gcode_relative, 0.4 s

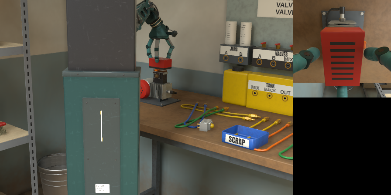R 556 -177 210, 0 0 -100, -36 93 0, 76, tips 0 -47 153, 40 23 153, -40 23 153. Base. Camera -1410 -169 505, 97 2 -24, 3 -100 1

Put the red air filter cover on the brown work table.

G91 G1 X0.1 Y-0.1 Z-8.8 A0.0 B0.0 C0.0 S51.7
M100 (thumb) 0.0 6.4 0.0
M100 (index) -3.1 -1.8 0.1
M100 (middle) 3.1 -1.8 0.1
